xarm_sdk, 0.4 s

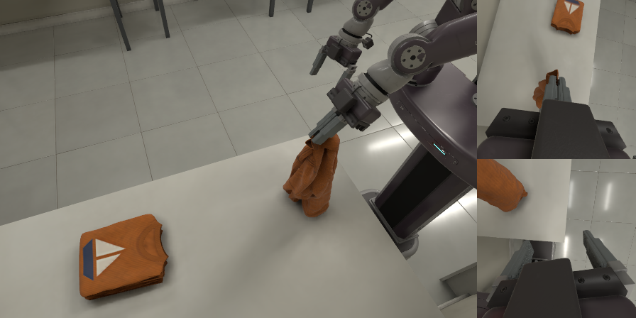R 339 -251 1105, 34 9 -94, 25 -97 0, 94. L 545 26 1228, 61 -2 -79, 2 -100 4, 5. Base. Camera 847 363 1732, -19 -55 -82, -94 33 0
right.set_servo_cartesian([339.0, -250.5, 1105.2, 179.9, -20.7, 14.6])
right.set_gripper_position(850)
left.set_servo_cartesian([544.6, 26.1, 1228.1, 177.1, -37.7, 3.1])
left.set_gripper_position(43)
base.move(0.0, 0.0, 0.0)

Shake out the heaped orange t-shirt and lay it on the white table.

right.set_servo_cartesian([338.8, -250.6, 1105.3, 179.8, -20.7, 14.7])
left.set_servo_cartesian([545.7, 46.3, 1316.5, 177.8, -47.1, -3.1])
left.set_gripper_position(0)
base.move(0.1, 0.1, 0.0)
